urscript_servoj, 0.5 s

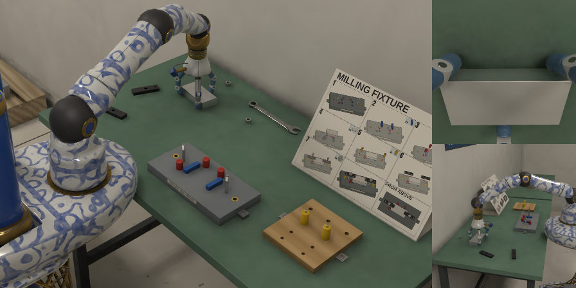R joints -12 65 16 57 -17 60 -26, 637 212 16, 0 1 -100, 59 81 0, 96, tips 0 -56 147, 48 28 147, -48 28 147. Torso joints 575. Base. Camera -596 -1168 1196, 56 58 -60, 74 -67 4
servoj([-0.2169, 1.1289, 0.2869, 0.9966, -0.2917, 1.0506, -0.4474])
rq_move(83)
set_thumb([0.000, -0.056, 0.147])
set_index([0.048, 0.028, 0.147])
set_middle([-0.048, 0.028, 0.147])
set_torso([0.575])
set_base([0.000, 0.000, 0.0000])

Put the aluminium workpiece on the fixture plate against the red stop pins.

servoj([-0.2170, 1.1267, 0.2872, 0.9962, -0.2914, 1.0520, -0.4474])
rq_move(114)
set_thumb([0.000, -0.045, 0.147])
set_index([0.039, 0.023, 0.147])
set_middle([-0.040, 0.023, 0.147])
